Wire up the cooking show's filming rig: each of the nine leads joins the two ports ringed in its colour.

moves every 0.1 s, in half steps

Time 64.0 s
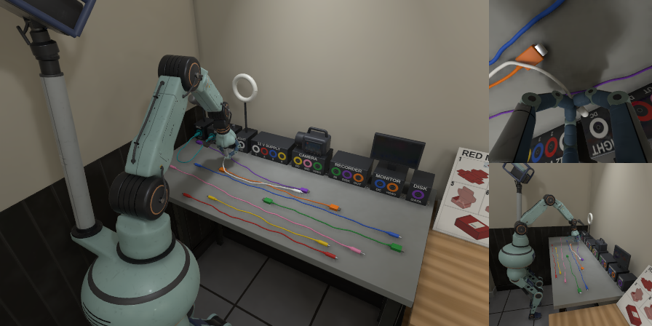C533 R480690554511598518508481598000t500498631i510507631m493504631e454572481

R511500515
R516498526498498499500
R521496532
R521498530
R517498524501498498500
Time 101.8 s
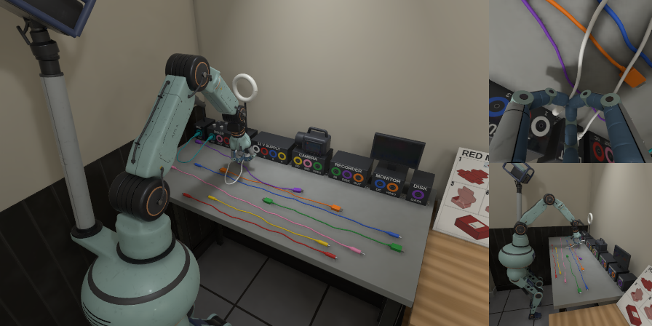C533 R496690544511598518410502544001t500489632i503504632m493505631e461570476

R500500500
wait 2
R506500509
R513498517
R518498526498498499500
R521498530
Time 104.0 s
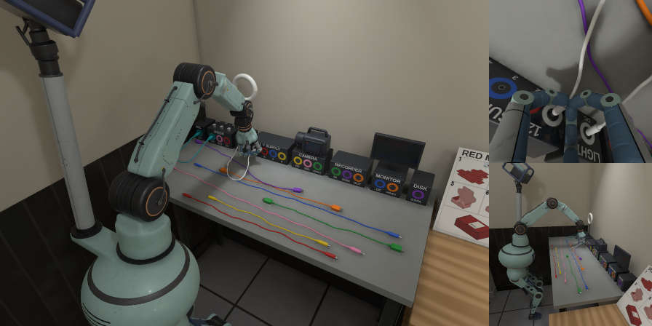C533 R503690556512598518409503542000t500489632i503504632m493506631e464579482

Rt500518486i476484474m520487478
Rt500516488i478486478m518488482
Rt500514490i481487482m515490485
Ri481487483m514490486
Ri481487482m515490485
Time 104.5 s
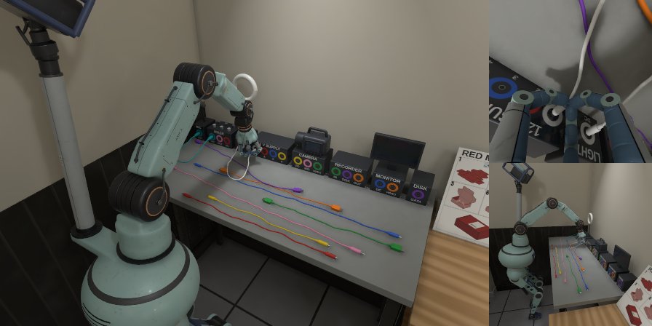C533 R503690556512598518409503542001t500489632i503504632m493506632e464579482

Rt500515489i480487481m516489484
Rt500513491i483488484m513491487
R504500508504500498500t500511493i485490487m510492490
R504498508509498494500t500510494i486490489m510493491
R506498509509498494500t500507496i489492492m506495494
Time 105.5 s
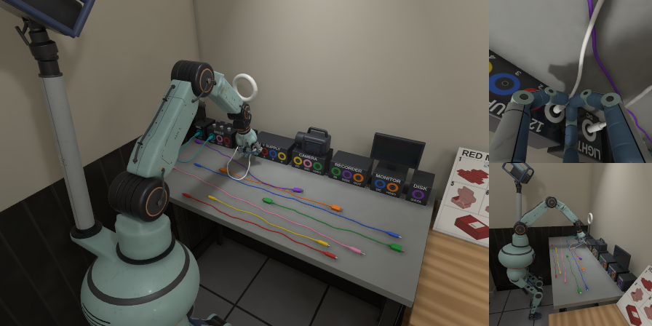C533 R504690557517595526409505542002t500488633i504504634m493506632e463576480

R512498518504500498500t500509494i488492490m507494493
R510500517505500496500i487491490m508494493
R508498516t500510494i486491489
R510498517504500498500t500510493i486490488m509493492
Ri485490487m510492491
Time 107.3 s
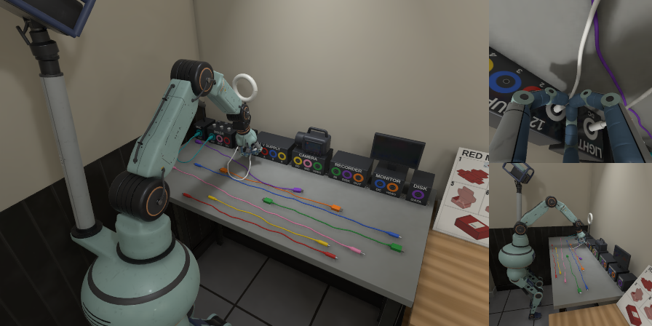C533 R504689558519594529410505543001t500488633i504504633m493506632e463576480

R498498499i477486477
R498498496t500518486i477485476m518488480
Ri476485475m519487480
R498498496t500518485i476485474m519487479
Rt500519485m520487478
Rt500519484i475484472m520486477
R497500498t500520484
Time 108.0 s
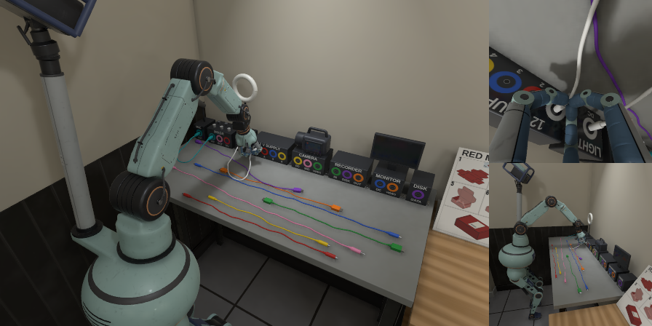C533 R504689557519594529410505542001t500489633i504504633m493506632e463575479

Ri474484471m521486476
Rt500521483i474484470m522486475
Rt500521482i473483469m522485474
Ri473483468m522485473
hold
Rt500516487i480487478m516489481
Rt500503495i497497493m503497494
Rt500494499i510505499m492503500
Rt500493500i513506500m491504501
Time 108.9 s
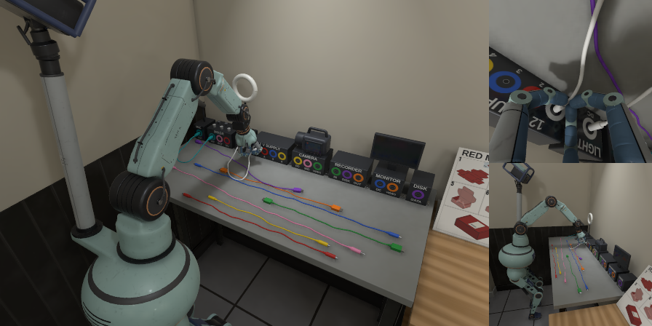C533 R504689557519594529410505542007t500486631i507506631m490506631e463575479

Rt500493501i515506501
Rt500496501i508504501
Rt500499500i502501500
R500500500t500501500m499500500
R498492496
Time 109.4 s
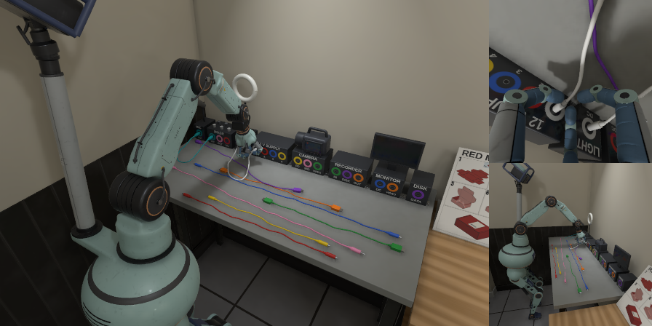C533 R504689557519594529410505542021t500481632i517510632m485509633e463575479

R494482491i499499500
R490468483
R485456477
R481454472
R481454469
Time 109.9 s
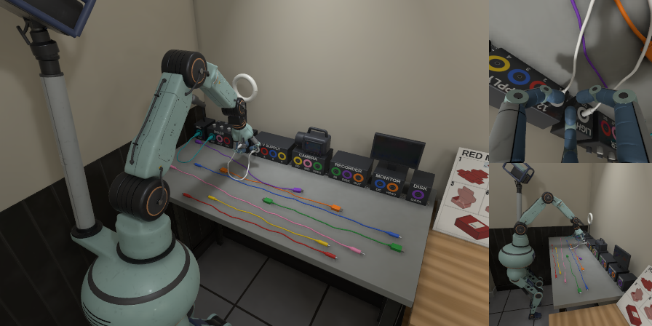C533 R500679551519594529410505542020t500482632i516509632m484509633e459567473

R484466474
R487478483
R493488493
R498492496
hold
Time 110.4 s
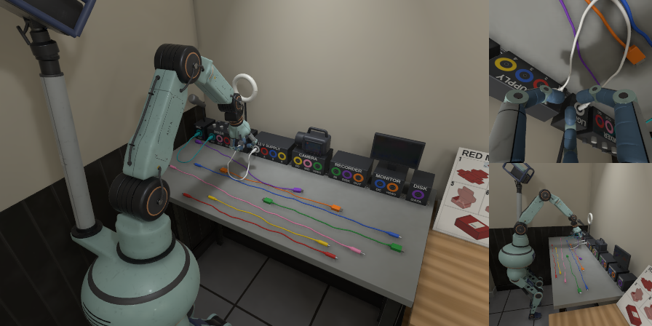C533 R498674547519594529410505542020t500482632i516509632m484509633e457562468

hold
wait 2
B500498500
B500494500
B500489500
R501500498 B500484500
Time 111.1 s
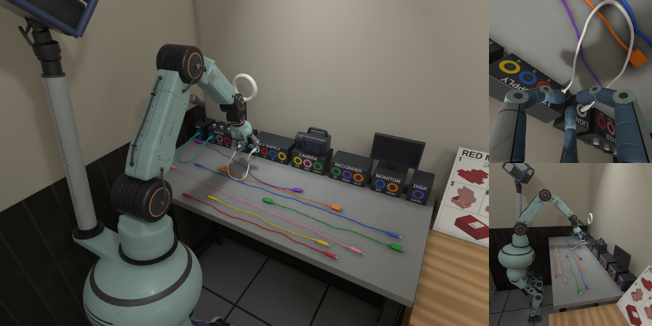C533 R500674546519594529410505542020t500482632i516509632m484509633e459562466

B500480500
B501476500
B501473500
B501471500
B500468500
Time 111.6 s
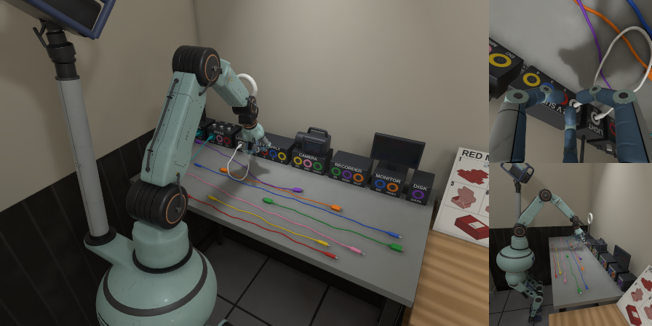C533 R513674539519594529410505542020t500482632i516509632m484509633e470562460

B500466500
B501464500
B501463500
B501462500
B500463499
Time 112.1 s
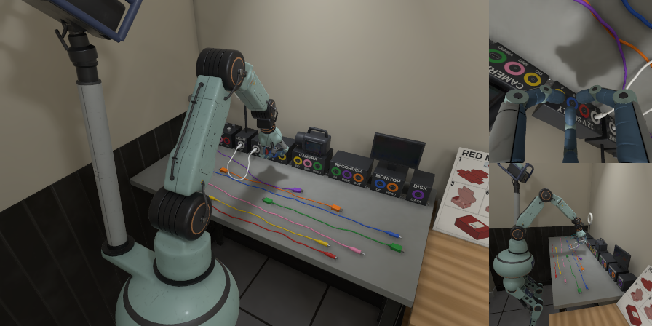C533 R530674528519594529410505542020t500482632i516509632m484509633e487562450

B500464499
B501465500
B501466500
B500469500
B500473500
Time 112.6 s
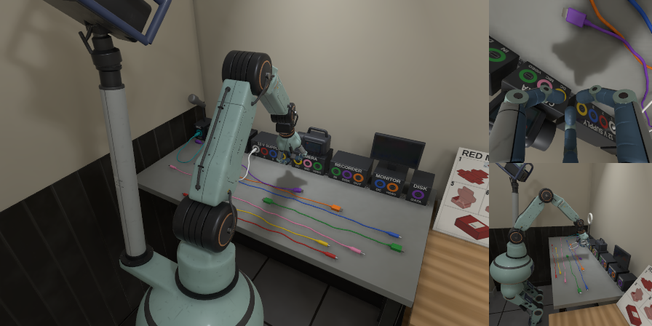C533 R547674519519594529410505542020t500482632i516509632m484509633e504562440

B501476500
B501479500
B500482500
B500487500
B500492500
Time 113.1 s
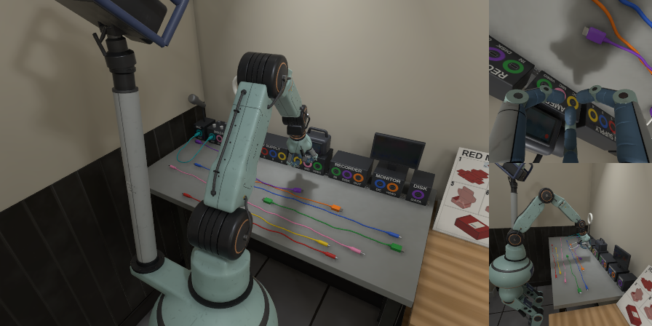C533 R555674514519594529410505542020t500482632i516509632m484509633e513562435

B500496500
hold
hold
R501500498500504500500t500497500i502502500m497501500
R502500497500508503500t500494500i505503500m494503500
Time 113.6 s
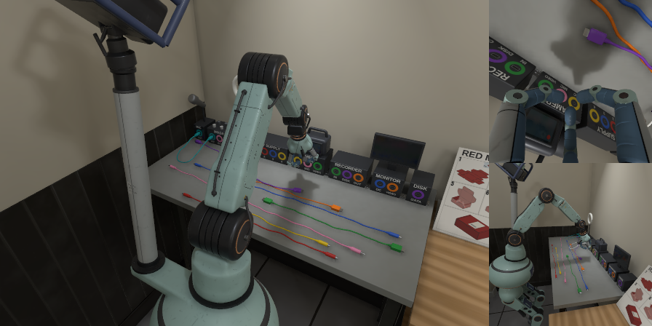C533 R555674514519594529410505544023t500480632i517510632m483509633e514562434

R502500494501514506500
R503500492501520508500
R505500489503526510500
R507500487503532510500
R508500486502534511500
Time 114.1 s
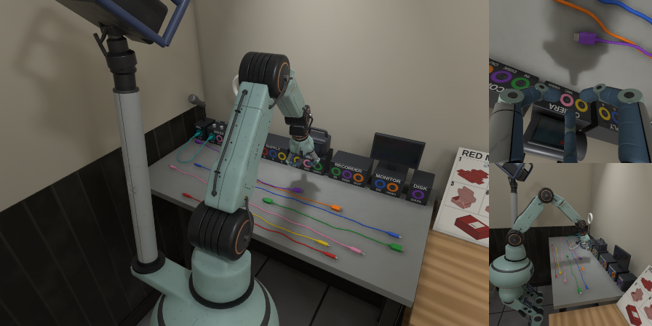C533 R557674511518595527423497564033t500476632i521512632m479512633e515561434

R508500486502534511500
R507500487502534511500
R505500486502534511500
R505500486502534511500
R507500487502534511500
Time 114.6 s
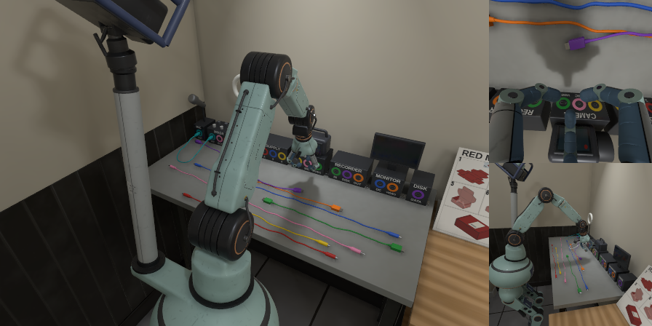C533 R558674507516596523449488585033t500476632i521512632m479512633e516561433

R507500487500534510500
R508502486500536510500
R508500486501536508500
R507500487501534508500
R505500486501534508500
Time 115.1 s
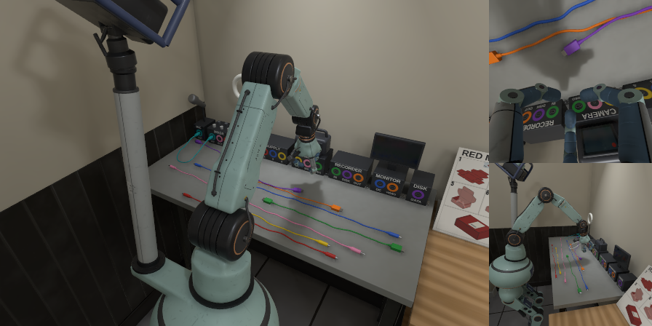C533 R560674503514597519481484597033t500476632i521512632m479512633e517561432

R505500486501534508500
R507500487501534508500
R508500486500534507500
R508500486499536509500
R505500486500536507500
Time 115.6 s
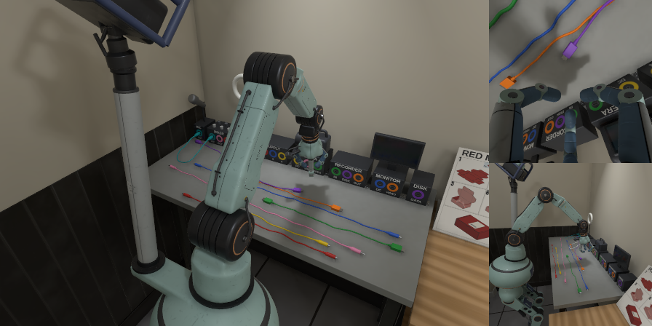C533 R562674499512598515515483597033t500476632i521512632m479512633e518561431

R505502486500536507500
R507500487500534507500
R507500487500534507500
R507500487500536507500
R507500487500536507500
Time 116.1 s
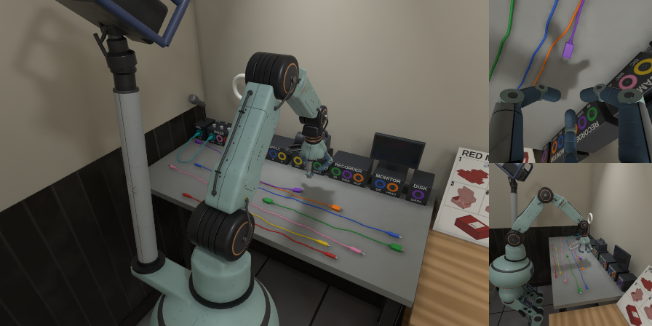C533 R564675495510599511548486587033t500476632i521512632m479512633e519561431

R507500487499536504500
R506502485499534504500
R506502485499534504500
R507500487499534504500
R507500487498536506500
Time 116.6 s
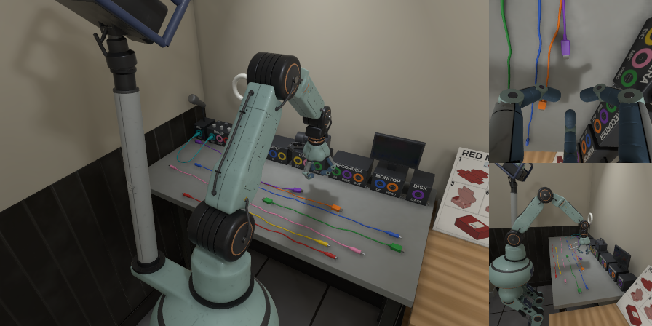C533 R565675492508599508574489566033t500476632i521512632m479512633e520561430

R507500487498536506500
R506500485499536504500
R506500485498536503500
R505500486498536503500
R507502487498536503500
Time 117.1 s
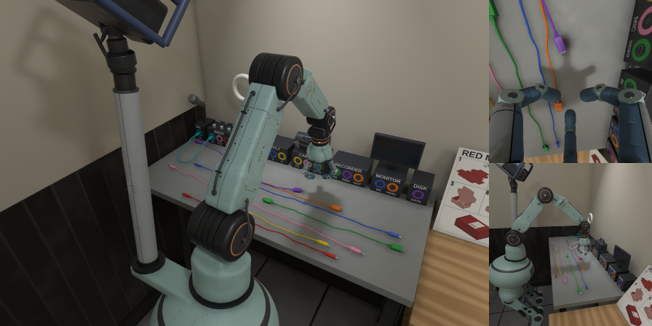C533 R567675488506600504593493537033t500476632i521512632m479512633e521561429

R508502486498536503500
R508500486498536503500
R505500486498536503500
R505502486496534502500
R508502486496534502500
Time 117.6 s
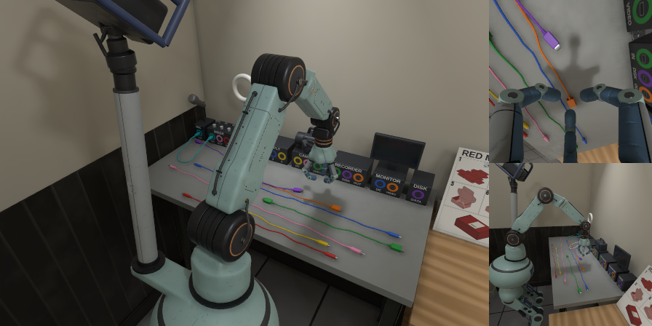C533 R569675484504600499600496504033t500476632i521512632m479512633e523562429

R512506477497536500500
R516512465497534500500
R520520455499520502500
R521526451500508500500
R518520461
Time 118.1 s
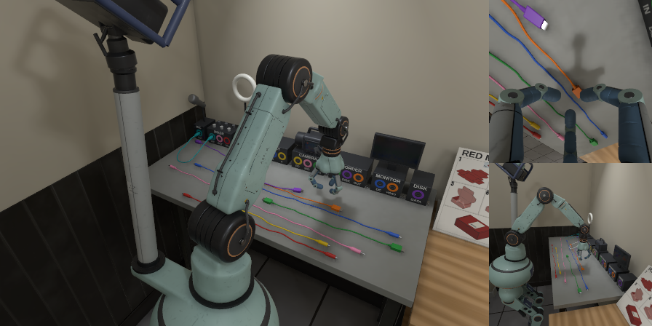C533 R574680473503600497599497483033t500476632i521512632m479512633e526562427

R510512475
R503506490
hold
hold
R502502497
R504502495
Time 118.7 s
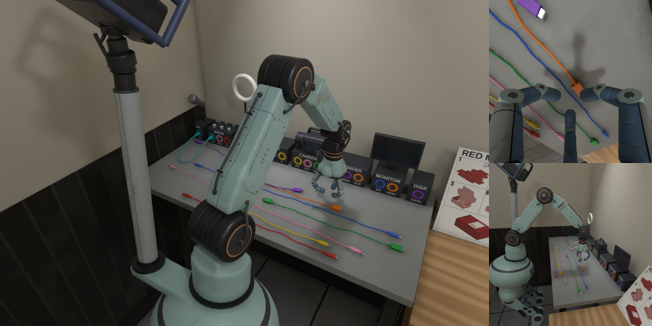C533 R574681471503600497599496484033t500476632i521512632m479512633e527562426

R502502497
hold
hold
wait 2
R500508500
R500520500
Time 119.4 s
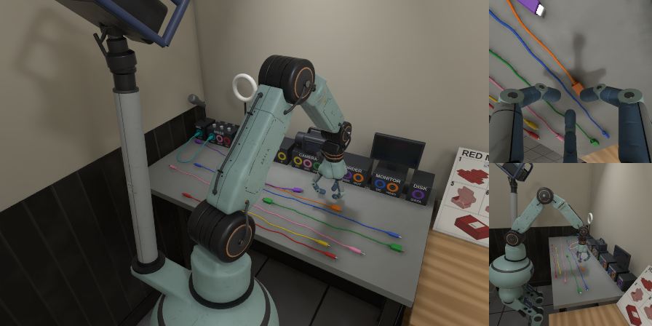C533 R575683470503600497599496484033t500476632i521512632m479512633e527562426

R501540498499498502500
R501554498
R501554498
R500546500
R500534500
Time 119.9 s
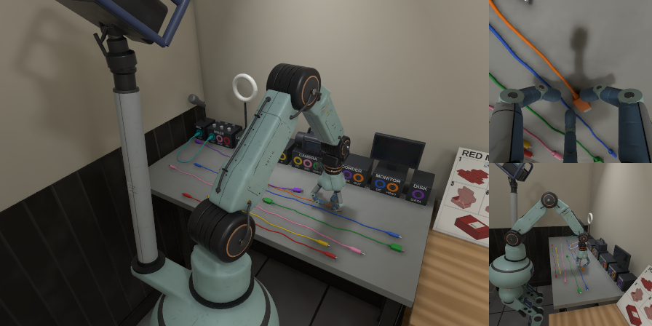C533 R575696470502600497599497484033t500476632i521512632m479512633e532568431

R500524500
R500516500
R500514500
R500510500
R500508500
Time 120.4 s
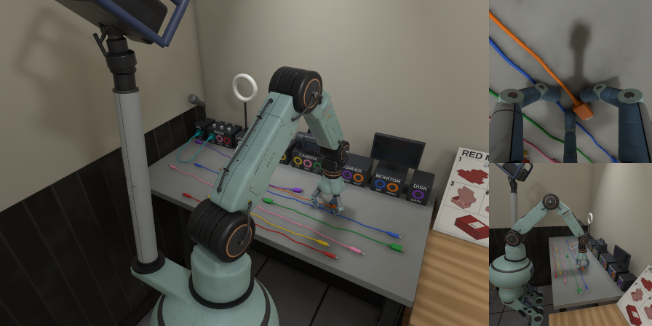C533 R575699470503600497599497485033t500476632i521512632m478512632e533571432

R500508500502498501500
hold
Rt500499501i501501501
Rm501501502
Rt500505501i496498501m504499502
hold
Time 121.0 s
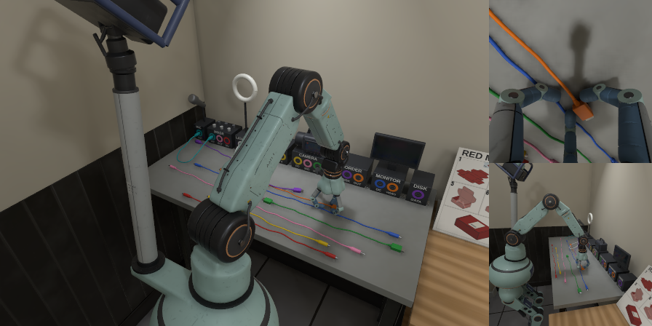C533 R575699470502600497599497485030t500477632i520511632m480512633e533571432

Rm504498500
Rt500503501i496498501m505497500
Rt500502501i496498501
Rt500502500i496498500m504497500
Rt500503500i496497500m502499500
